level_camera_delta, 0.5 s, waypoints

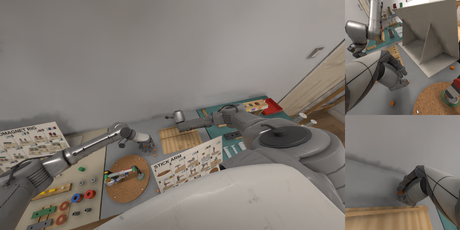R 49 819 576, 0 100 0, 20 -1 98, 7, tips 16 38 134, 26 61 136, 7 62 136, -11 44 68. L -163 734 278, 8 95 -30, -96 0 -28, 11, tips 16 -37 134, 25 -64 135, 7 -64 135, -11 -65 131. Base. Head -24 52. Camera 856, 0 79 61, 100 0 0

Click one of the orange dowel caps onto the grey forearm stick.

R500490500499499500493t500508498i499495498m500497498r500501495 L500500500500500500501t500500500i500500500m500500500r500500500 B500500500
